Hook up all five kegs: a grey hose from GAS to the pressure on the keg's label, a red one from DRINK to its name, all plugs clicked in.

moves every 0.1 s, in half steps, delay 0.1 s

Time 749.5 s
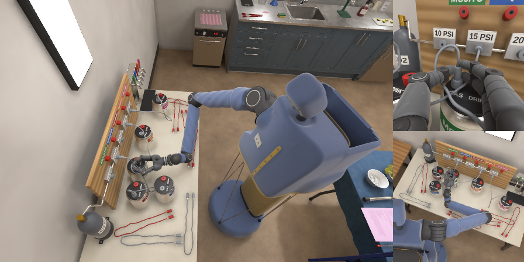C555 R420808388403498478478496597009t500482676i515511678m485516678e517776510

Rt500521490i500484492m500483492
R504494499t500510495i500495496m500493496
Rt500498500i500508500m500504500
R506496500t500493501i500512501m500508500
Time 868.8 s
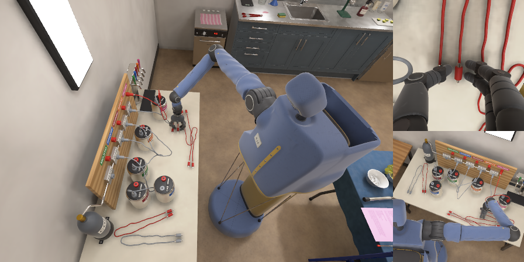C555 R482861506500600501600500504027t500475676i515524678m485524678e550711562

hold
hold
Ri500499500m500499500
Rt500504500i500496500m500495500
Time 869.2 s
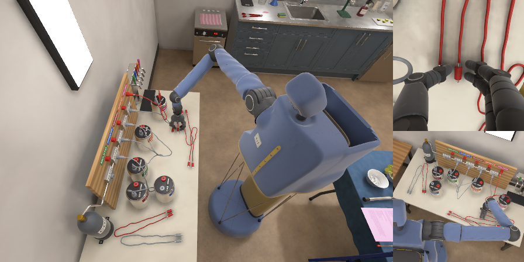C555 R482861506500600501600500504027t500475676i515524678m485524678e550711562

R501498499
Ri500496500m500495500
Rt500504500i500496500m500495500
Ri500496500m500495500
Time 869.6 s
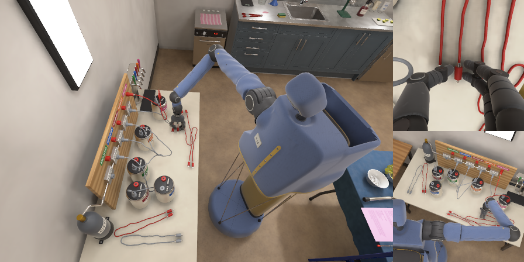C555 R482861506500600501600500504018t500479676i515520678m485519678e550711562

Rt500504500i500496500m500495500
Rt500499500i500495500m500501500
Rm500501499
Ri500495500
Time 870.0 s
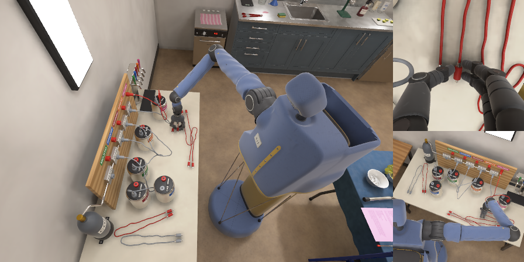C555 R482861506500600501600500504014t500480676i515515678m485517678e550711562

Ri500495500
Ri500495500m500501500
Rt500507498i500496498m500496499
Rt500517494i500489495m500488496
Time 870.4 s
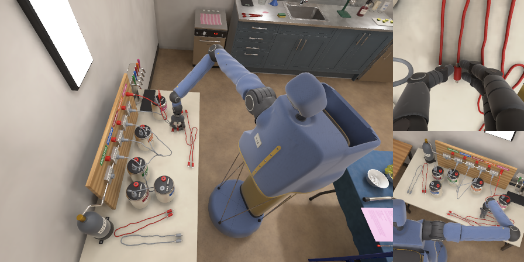C555 R482861506500600501600500504013t500479676i515510678m485518678e550711562

Rt500525489i500483491m500481493
R501498499t500524488i500482491m500481492
R501500499t500524488i500481491
Rt500521490i500483492m500483493
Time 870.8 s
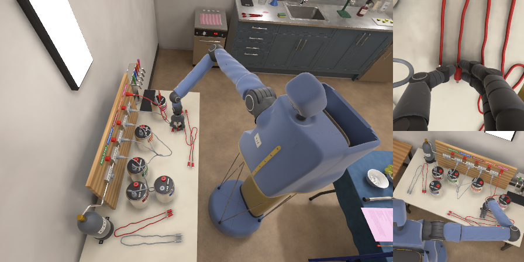C555 R482861506500600501600500504008t500483675i515510677m485516677e550711562

R503500500t500517493i500486494m500486495
Rt500514494i500489495m500488496
Rt500510496i500492496m500491497
Rt500506498i500495498m500494498
hold
Rt500508498i500494498
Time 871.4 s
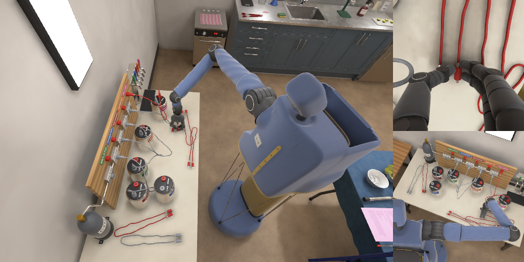C555 R482861506500600501600500504009t500482676i515511678m485516678e550711562

R501498499t500509497i500493498m500493498
R501496499i500493497
R503494500t500510496i500492497m500492497
R503486500t500511496i500491497m500491497
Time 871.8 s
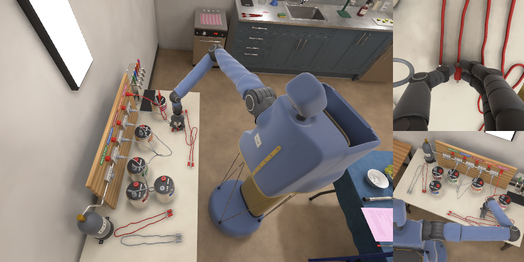C555 R482861506500600501600500504009t500482676i515511678m485516678e550711562

R503474497t500509496i500493497m500492497
R503456497t500505498i500496498m500495498
R501442499t500504499i500497499m500496499
R501452499
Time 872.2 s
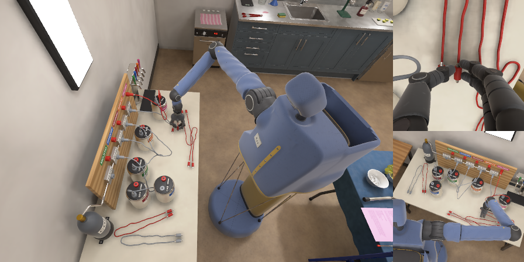C555 R482854506500600501600500504010t500481676i515511678m485516678e550707563

hold
Ri500496499
hold
R501496499
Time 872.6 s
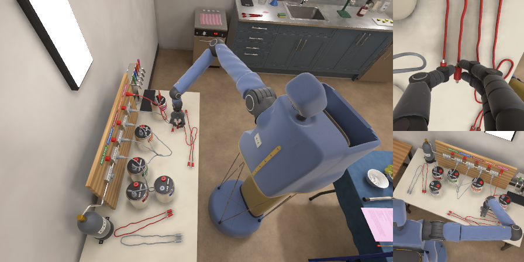C555 R482850506500600501600500504010t500481677i515510678m485516678e550702563

Rt500504499i500497499m500497499
Rt500503499i500497499m500497499
Rt500502501i500500501m500498501
hold
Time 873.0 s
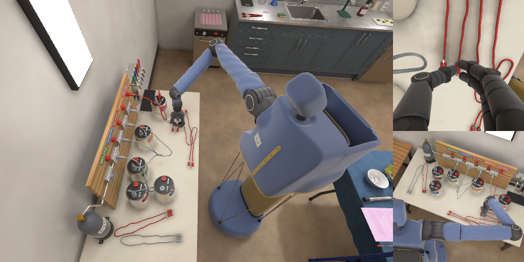C555 R482850506500600501600500504000t500488675i515506677m485511677e550701563

R503500500t500501501m500498501
R503512500t500503501m500496501
R501522499t500504500
R501514499t500504499i500496499m500497499
Rt500513494i500489495m500489495
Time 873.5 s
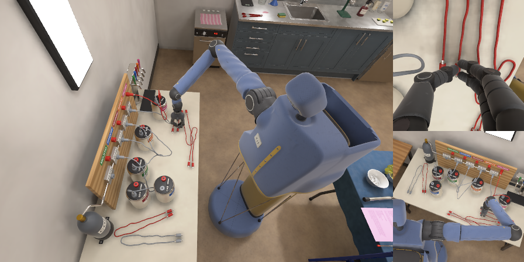C555 R482852506500600500600500504000t500489676i515507678m485509678e550704563

Rt500521488i500482491m500483491
Rt500520489
R501484499t500514492i500489494m500490495
R501464499t500499498i500503499m500504499
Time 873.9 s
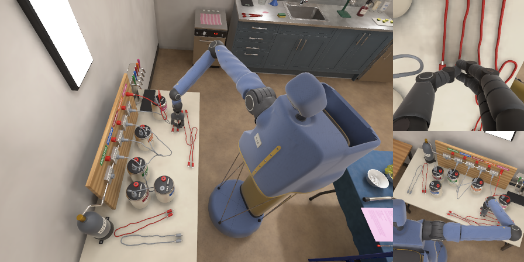C555 R482854506500600501600500504000t500495674i515503677m485504676e550705563

R500462500t500484501i500517501m500517501
R501478499t500479502i500521502m500520502
hold
Rt500492501
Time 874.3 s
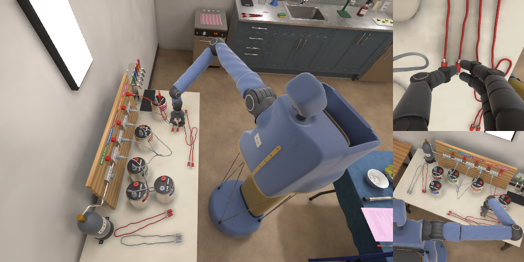C555 R482848506500600501600500504012t500482675i515516677m485517677e550700564

Rt500498501i500503500
Ri500500499
Ri500499500
Rt500501500
hold
R501506496500502500500
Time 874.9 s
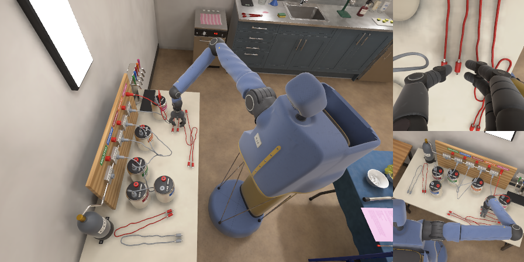C555 R482848506500600501600500504028t500474677i515524678m485524678e550700564

R502520493500506500500
R502530490500510500500
R502534490500512500500
R501532496500508500500
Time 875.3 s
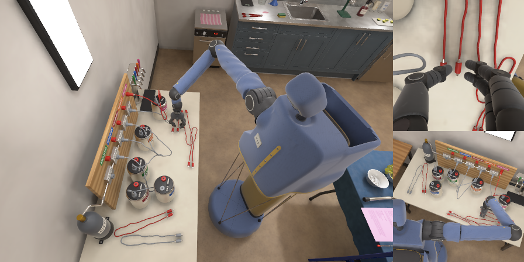C555 R482852505500600500600500500027t500475677i515524678m485524678e550705563

R503528497
R501522499
R503518497
R503512497
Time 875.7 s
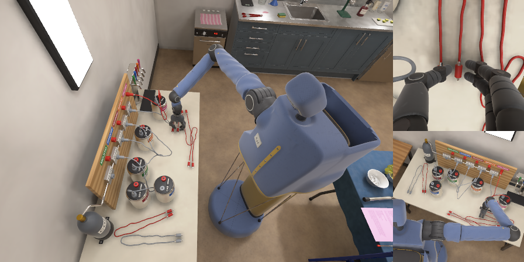C555 R481859504500600500600500496027t500475677i515524678m485524678e550711562

hold
hold
hold
hold
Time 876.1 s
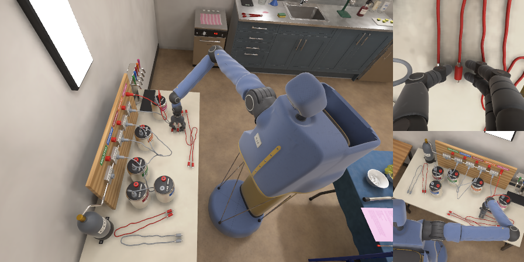C555 R482861504500600500600500496027t500475677i515524678m485524678e550713562

hold
hold
hold
hold
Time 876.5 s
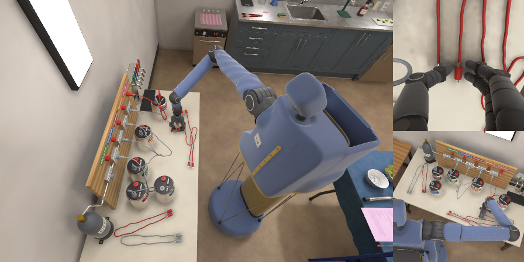C555 R482861504500600500600500496027t500475677i515524678m485524678e550713562

R501500499t500503500i500497500m500498500
Rt500505500i500495500m500495500
R501502499t500505500i500495500
Rt500505500i500495500m500495500
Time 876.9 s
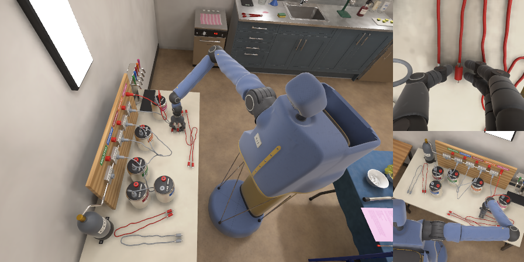C555 R481861504500600500600500496023t500477677i515522678m485523678e550713562

Rt500505500i500495500m500495500
R504504499t500505500i500495500m500495500
Rt500501500i500494500m500500499
R506504500i500494500m500501500
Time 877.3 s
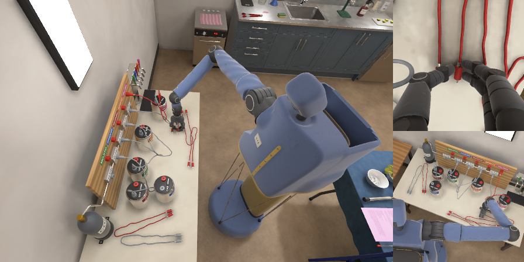C555 R481861504500600500600500496014t500481677i515516678m485518678e550713562

Rt500506498i500496499m500496499
Rt500516494i500490495m500487496
R503502500t500525489i500483492m500481493
R504500499t500526487i500481491m500480491
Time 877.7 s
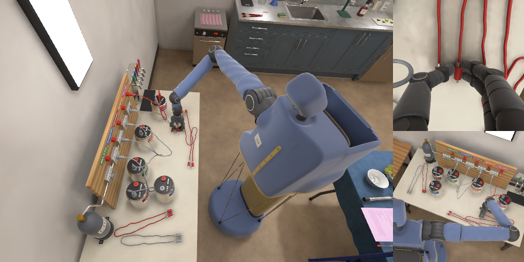C555 R481861504500600500600500496012t500481677i515513678m485518678e550713562

R504498499
R504494499
R504482499t500525488m500480492
R501468499
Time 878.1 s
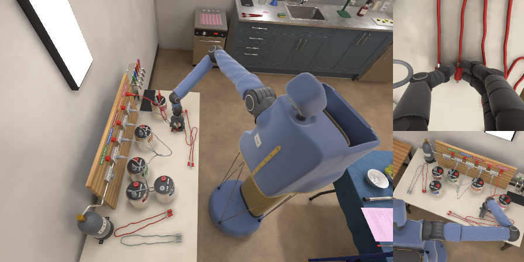C555 R481861504500600500600500496009t500483676i515513678m485517678e550713562

R501452499
R503444497
R501460499
R501484499
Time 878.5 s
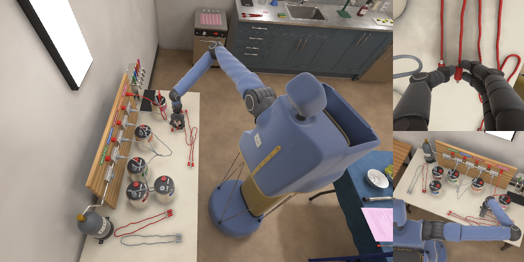C555 R482853504500600500600500496009t500483676i515513678m485517678e550705563

hold
hold
R503496500
hold
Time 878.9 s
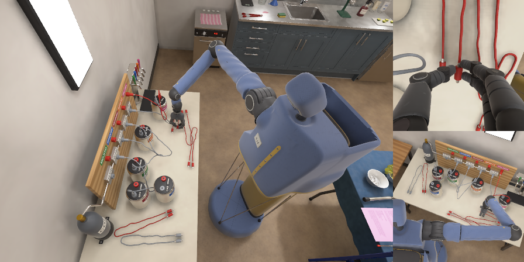C555 R481851504500600500600500496009t500483676i515513678m485517678e550704563

R503484497496502499500
R502464493489504497500
R502440487480504497500
R500424477475504494500
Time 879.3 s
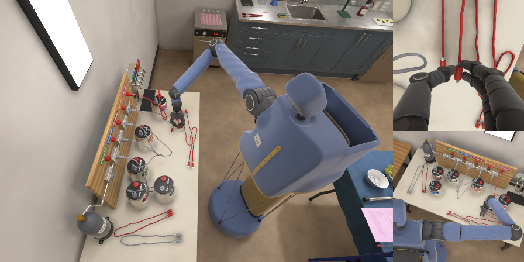C555 R481848504501600497600499495009t500483676i515513678m485517678e550700563

R501410463469506491500
R499400450463508491500
R501396441463508491500
R501396432463506491500
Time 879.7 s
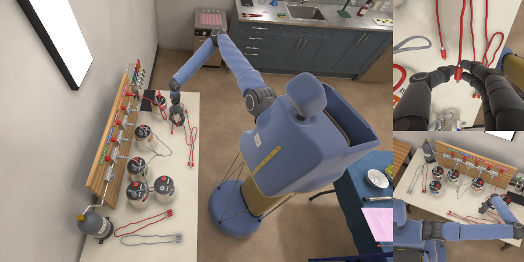C555 R481830496506597476599492491009t500483676i515513678m485517678e551680564

R500398428465506490500
R500402425465508490500
R501402424469508491500
R500400425472506491500
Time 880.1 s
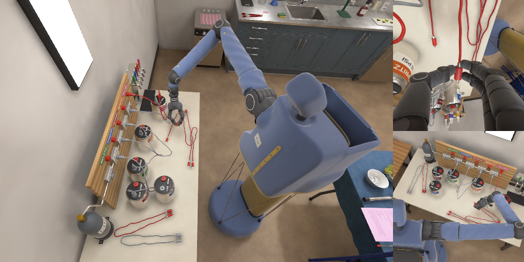C555 R481809481510588453598483489009t500483676i515513678m485517678e554668563

R501398424476506493500
R501398426479506493500
R503398428485506493500
R503398428487506493500
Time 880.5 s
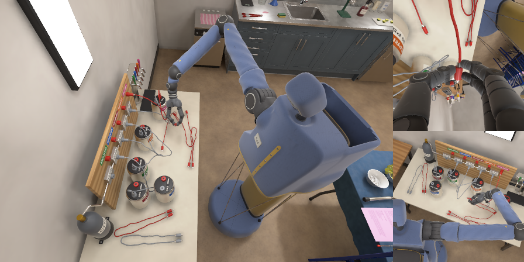C555 R481791467511579440597477488009t500483676i515513678m485517678e557662563

R504398429490506493500
R505398431492506494500
R505396431494506494500
R505396431496508496500
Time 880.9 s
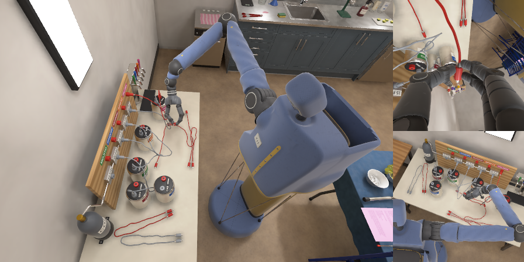C555 R481767451512574433594471485009t500483676i515513678m485517678e560659563

R507394432497508497500
R508394434497508497500
R508394434499508496500
R508394436497508497500
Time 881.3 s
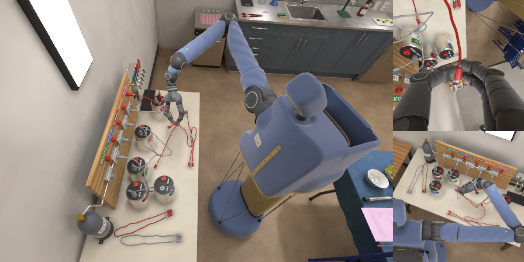C555 R482747438510573432593468480009t500483676i515513678m485517678e562660564

R508396439497508497500e484518498
R509400441497508497500
R509404446499508499500
R508406451499508499500
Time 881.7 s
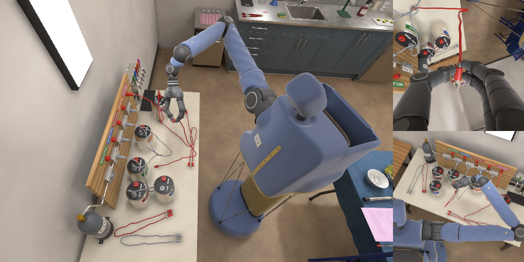C555 R483723424507572431590466474009t500483676i515513678m485517678e557665563

R508410453497506500500
R508416459497506500500
R506420466497508500500
R505426473497508500500
